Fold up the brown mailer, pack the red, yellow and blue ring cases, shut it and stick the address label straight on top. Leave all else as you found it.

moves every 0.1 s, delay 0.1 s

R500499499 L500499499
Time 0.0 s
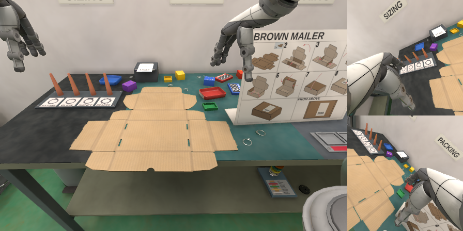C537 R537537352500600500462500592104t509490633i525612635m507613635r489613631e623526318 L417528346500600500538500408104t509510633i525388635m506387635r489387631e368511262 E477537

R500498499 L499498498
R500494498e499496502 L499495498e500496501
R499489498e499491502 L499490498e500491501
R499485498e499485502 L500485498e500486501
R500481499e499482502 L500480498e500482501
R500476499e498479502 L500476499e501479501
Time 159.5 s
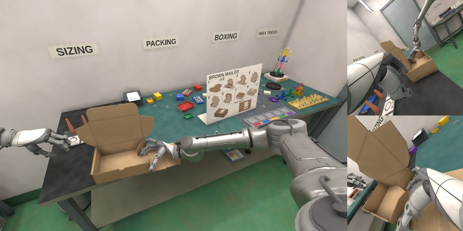C537 R466648369412526460463515592104t506469623i524643612m508587635r495586632e591589341 L384626357540591515415542468047t513481634i525418635m506417635r489457572e363557270 E477537

Rr493502499 L499501500
L500501500
hold
hold
Rr494501501
Rr494501502 L499499510500498500500t499504500i500496500m500496500
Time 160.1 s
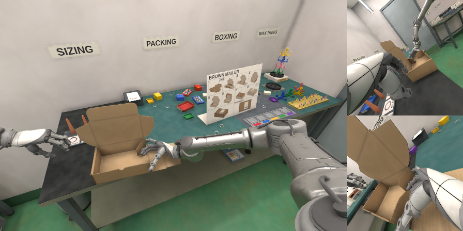C537 R466648369412526460463515592104t506469623i524643612m508587635r495586630e591589341 L384627357540591515415542468047t513481634i525418635m506417635r489457572e363558270 E477537

Rr494500503 L496498527500493500500t499507500i500493500m500493500
L494497540500490500500t499508500i500492500m500493500
L493498544500489500500t499505500
L505498538500492501500
Rr494501500 L528499526500496501500
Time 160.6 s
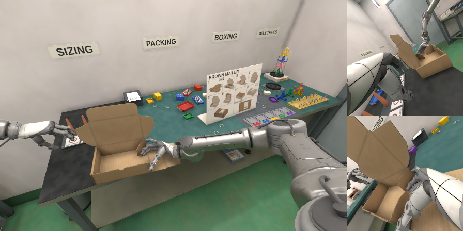C537 R466648369412526460463515592104t506469623i524643612m508586635r495585632e591589341 L381625371538590519420543458062t512488634i525410635m506410635r489457572e371565279 E477537

Rr493502499 L535499505501501500500e496483498
Rr493503498 L523498479504506498500e482479483
Rr493503498 L511500463506508497500e475484473
Rr493503499 L511501460507508496500e475493468
Rr494502501 L519504465508506496500e478499469
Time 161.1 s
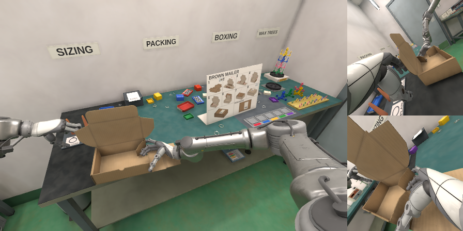C537 R466649368412526460463515591104t506469623i524643612m508587635r495587630e591590340 L392625370540589522419545463063t512489634i525409635m506410635r489457572e368560276 E477537

Rt500502502r494501503 L529503475510503496500i501500500
Rt500505503r494497503 L535503489510501497500i502499500
Rt501506504r494496503 L537502506508498498500
Rt500501501r494496503 L532502522505496499500i503496500
Rt500497498r494495502 L527503533501496500500i500499500m501495501
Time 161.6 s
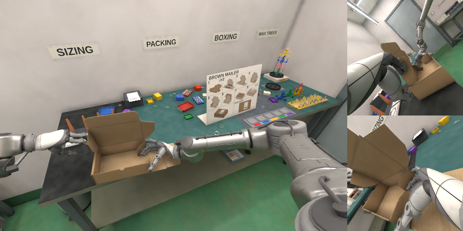C537 R466649369412527460463515592104t507473626i524643612m508587635r495587631e592590341 L406626362545583534421554473061t512489634i526410635m506414634r489457572e360561265 E477537

Rt499493495r494494501 L519501538497497501500m501494501
L510501536494499501500m501494501
Rr493502498 L504501526494499500500m500494501
Rt500499499r493506497 L501500513m500494501
Rt500501501r493508497 Lm499494501
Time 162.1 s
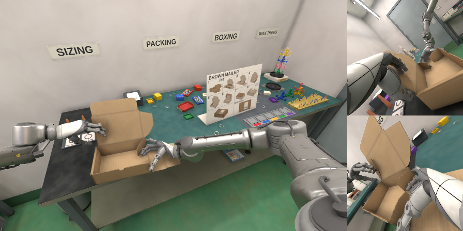C537 R466649369412526460463515592104t506467622i524643612m508586635r495585632e591590340 L414627377544584531422553467063t512489634i526409635m508411635r489457572e369564277 E477537

Rt500502502r493507498
Rt500501501r493506500 Lm498496501
Rr493504502
Rr494500503
Rr494496503 Lm498496501
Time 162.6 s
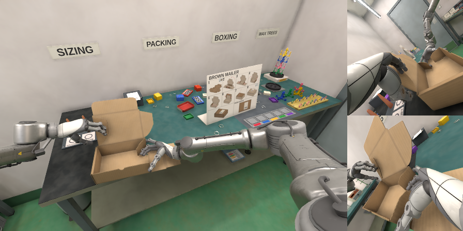C537 R466649369412526460463515592104t506469624i525645610m508587635r495588629e591590341 L414627378544584531422553467064t512489634i526409635m508409635r489457572e370564279 E477537

Rr494494503
Rr494495503 Lm498497501
Lm498497501
Rr494497501
Rr494499499
